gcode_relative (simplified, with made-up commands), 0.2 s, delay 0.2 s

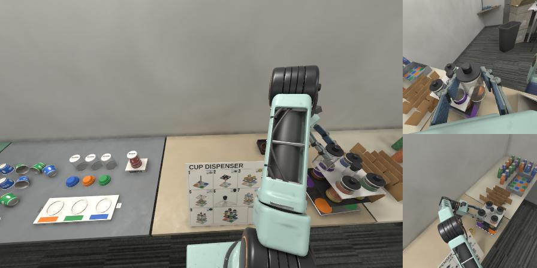R 365 -398 303, -74 -50 -44, -55 83 -1, 58. Base. Camera 2 131 773, 72 -4 -69, -6 -100 0

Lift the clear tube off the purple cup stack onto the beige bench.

G91 G1 X-14.4 Y13.4 Z-44.0 A-0.1 B0.0 C-2.7 S52.8
